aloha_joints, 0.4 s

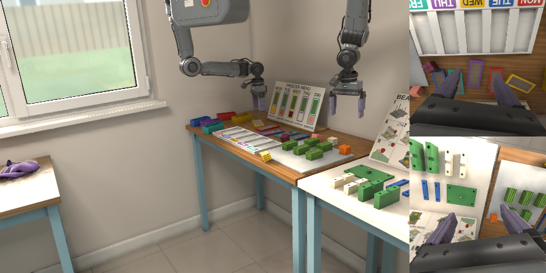R joints 0 101 -72 115 -19 -13 98, 133 -525 1042, 0 0 -100, 0 100 0, 94. L joints 1 1 -29 86 -25 -86 22, 364 36 962, 0 0 -100, 53 85 0, 72. Torso joints 719. Base. Camera -1149 -1015 1400, 68 67 -30, 68 -73 -9
[0.017, 0.018, -0.514, 1.509, -0.429, -1.508, 0.380, 0.77, -0.001, 1.756, -1.249, 2.005, -0.324, -0.227, 1.708, 1.00, 0.719, 0.000, 0.000, 0.000]

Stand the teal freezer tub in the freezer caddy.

[-0.017, 0.122, -0.400, 1.519, -0.755, -1.413, 0.011, 0.77, -0.001, 1.756, -1.249, 2.005, -0.324, -0.227, 1.708, 1.00, 0.719, 0.000, 0.000, 0.000]
